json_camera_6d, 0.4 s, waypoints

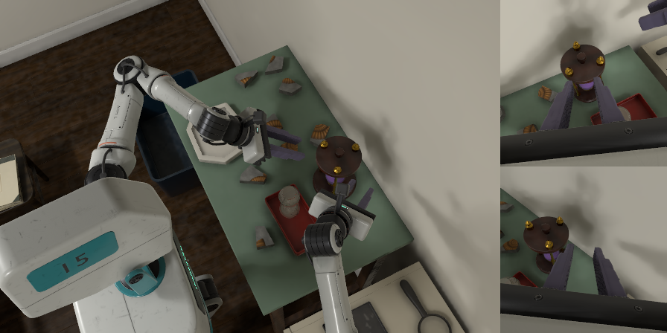R 259 55 1180, 46 -33 83, 85 43 -30, 34. L 118 -46 1262, 77 18 61, 14 88 -44, 35. Base. Camera 1370, -8 -44 -89
{"right": {"position": [0.259, 0.055, 1.180], "rotation": [0.261, -0.837, -0.480, 0.851, 0.434, -0.295], "gripper": 0.034}, "left": {"position": [0.118, -0.046, 1.262], "rotation": [0.620, -0.430, -0.656, 0.143, 0.884, -0.444], "gripper": 0.035}, "base": [0.000, 0.000, 0.000]}

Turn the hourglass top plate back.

{"done": true}
